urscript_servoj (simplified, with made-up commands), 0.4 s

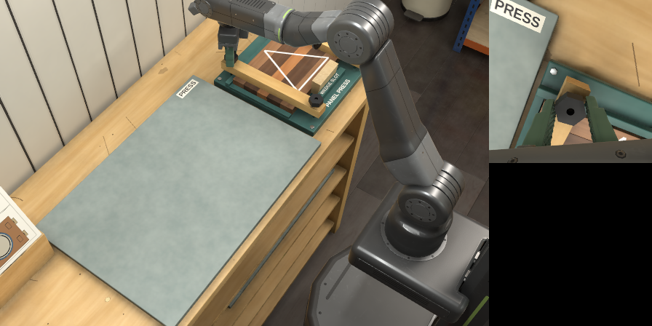R joints -1 41 55 0 84 -27, 658 -51 85, 0 0 -100, 48 -88 0, 34. Torso joints 305. Base. Camera -26 854 1175, 34 -48 -81, -82 -58 0
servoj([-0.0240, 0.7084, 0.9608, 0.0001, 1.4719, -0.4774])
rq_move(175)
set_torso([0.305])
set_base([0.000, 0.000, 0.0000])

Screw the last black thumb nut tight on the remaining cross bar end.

servoj([-0.0259, 0.7089, 0.9624, 0.0010, 1.4706, 0.4422])
rq_move(200)
